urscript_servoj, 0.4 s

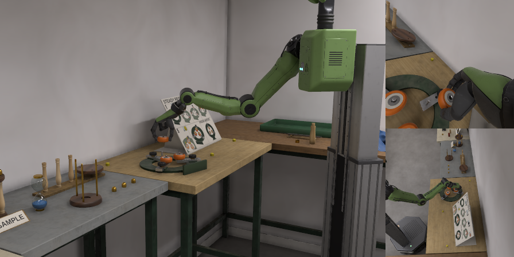R joints 34 14 71 -69 19, 664 -309 110, 2 -1 -100, 92 -39 2, 47, tips 15 15 124, 23 77 125, 6 78 125, -10 43 56. Torso joints 853. Base. Camera 916 1727 537, -18 -97 -18, -98 19 1
servoj([0.5872, 0.2431, 1.2360, -1.1962, 0.3315])
rq_move(130)
set_thumb([0.015, 0.015, 0.124])
set_index([0.023, 0.077, 0.125])
set_middle([0.006, 0.078, 0.125])
set_ring([-0.010, 0.043, 0.056])
set_torso([0.853])
set_base([0.000, 0.000, 0.0000])

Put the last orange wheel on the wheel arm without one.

servoj([0.6007, 0.2156, 1.1939, -1.1796, 0.2985])
rq_move(168)
set_thumb([0.016, 0.036, 0.120])
set_index([0.023, 0.067, 0.124])
set_middle([0.006, 0.066, 0.122])
set_base([0.000, 0.000, 0.0003])
